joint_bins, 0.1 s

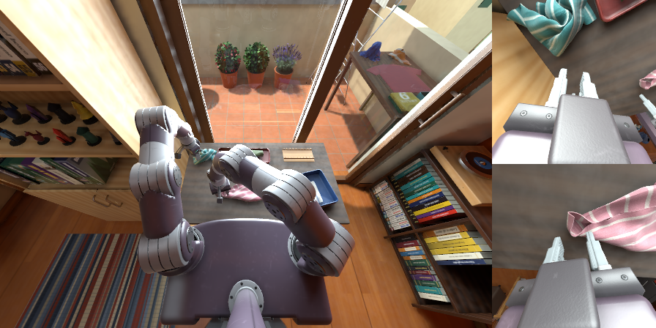R joints -47 55 37 63 0 26 29, 357 129 53, -1 0 -100, 30 -95 0, 42. L joints 11 58 9 80 2 28 -52, 546 282 140, 9 0 -100, -64 -77 -6, 26. Torso joints 832. Base. Head 0 57. Camera 13 3 894, 54 0 -84, 0 -100 0

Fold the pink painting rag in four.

131 121 130 133 128 127 115 114 128 128 128 128 128 128 128 70 128 128 128 128 128 128
